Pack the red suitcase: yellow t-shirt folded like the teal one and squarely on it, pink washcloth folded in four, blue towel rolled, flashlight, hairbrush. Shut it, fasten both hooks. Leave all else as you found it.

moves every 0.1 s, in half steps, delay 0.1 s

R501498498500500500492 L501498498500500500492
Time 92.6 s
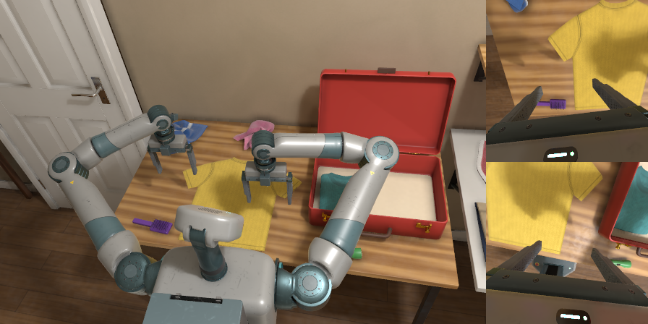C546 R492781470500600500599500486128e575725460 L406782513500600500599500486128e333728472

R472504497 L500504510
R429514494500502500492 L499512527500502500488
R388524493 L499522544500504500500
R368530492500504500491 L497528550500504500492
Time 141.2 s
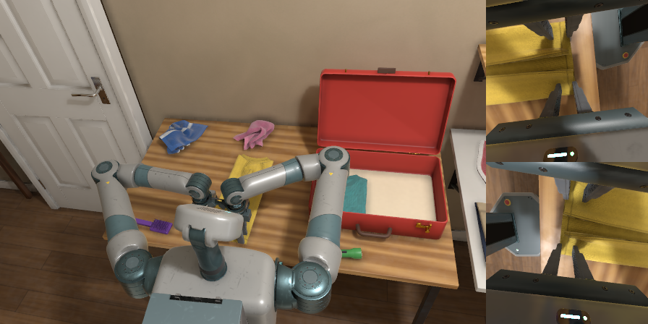C546 R464822461500600500528500596027e547750478 L435822470499600500473500404029e353756488

L501504498
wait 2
R501504498500500500496 L500504500500500500495
R502502501 L502504501
R503504502500500500496 L502502504500500500490
R504504505 L502504504
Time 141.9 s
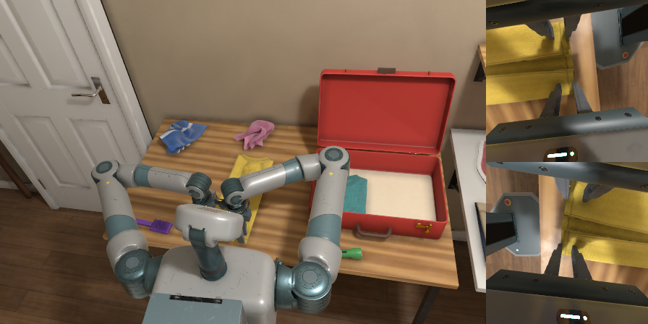C546 R464821461500600500528500596020e547750478 L435822470499600500473500404029e353756488

R504504505500500500495 L504504505500500500490
L502504504500500500495
R502502504500500500495 L504502505500500500491
R504504505 L502504504
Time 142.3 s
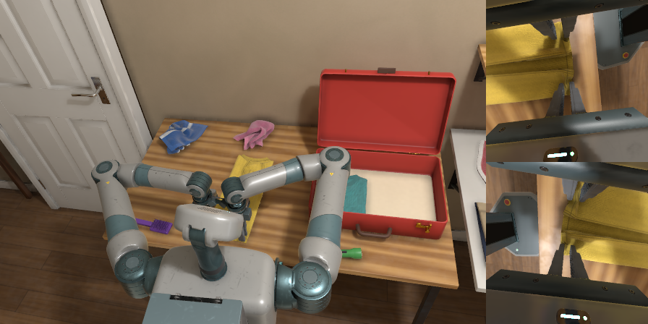C546 R464822462500600499528501596010e547750478 L435822471499600500473499404011e353756488

R504504505500500500497 L502504504500500500497
R504504505 L502504504
R504504505501500498495 L502504504
R504504505 L502504507
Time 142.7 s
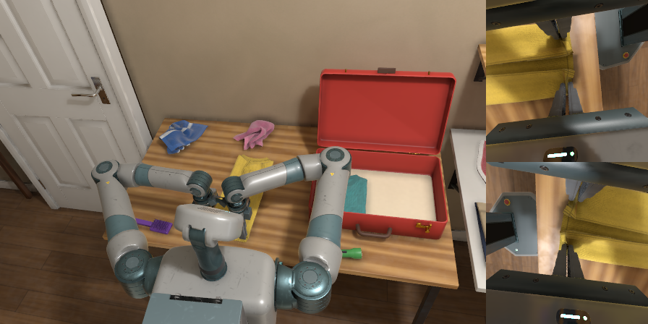C546 R465822463500600499528501596002e548750478 L435822471499600499473499404007e353756488

R504504505
hold
hold
hold
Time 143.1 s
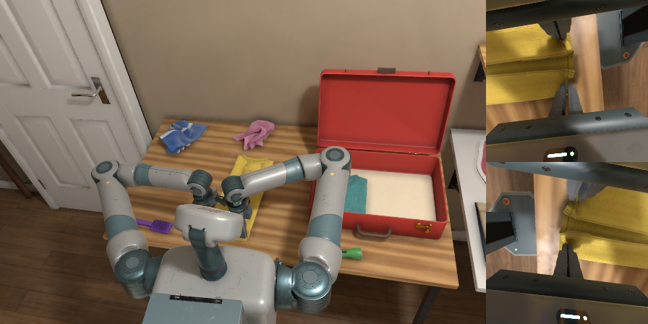C546 R465822463500600500528500596002e548750478 L436822472499600499473499404007e353756488

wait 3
R501502498500500500510
R501502496500500500512
R499504492
R498504489500500500507
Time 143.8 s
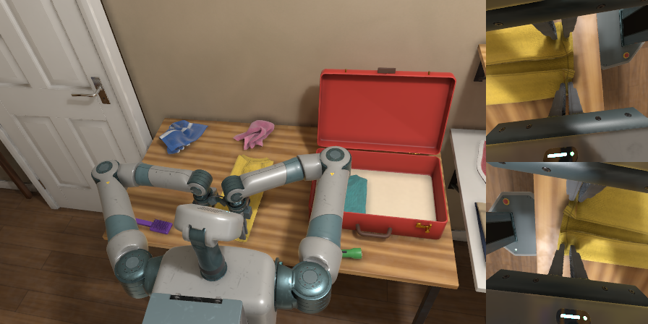C546 R465822463500600500528500596014e548750478 L436822472499600499473499404007e353756488

R498504489
R498504489500500500507
R498504489
R500504487
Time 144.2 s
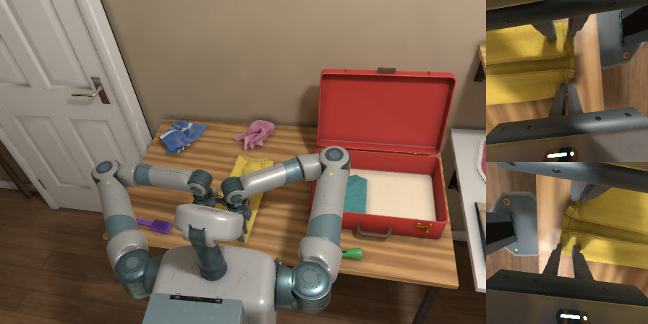C546 R464822462500600500528500596027e547750478 L436822472499600499473499404007e353756488

hold
hold
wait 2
R501498496
R501492496
